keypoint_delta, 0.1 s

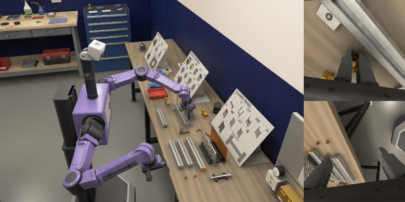R 17 1022 920, 31 90 30, -94 34 -5, 94. L 258 1119 1517, 26 97 1, -70 18 69, 15. Base. Camera 1138, -1 54 84, 100 2 0

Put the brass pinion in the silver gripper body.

R500500500500500500500500500 L499471500511498491490503511 B500500500
